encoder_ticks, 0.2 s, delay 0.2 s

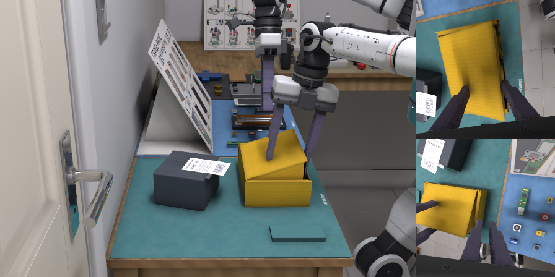R joints 113 40 -111 96 -65 67 63, 499 -129 919, 7 30 -95, -22 -93 -31, 15. L joints 96 21 -94 91 87 -83 -33, 513 49 868, 17 -4 -98, -96 22 -18, 68. Torso joints 279. Base. Camera 928 1028 1355, -22 -89 -39, -97 24 0
3337,2509,789,3144,1309,2813,2763,15,3135,2287,982,3082,3032,1107,1677,68,279,0,0,2048

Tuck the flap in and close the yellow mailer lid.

3337,2508,789,3144,1308,2813,2764,15,3113,2245,990,2977,3115,1043,1603,66,279,0,0,2048
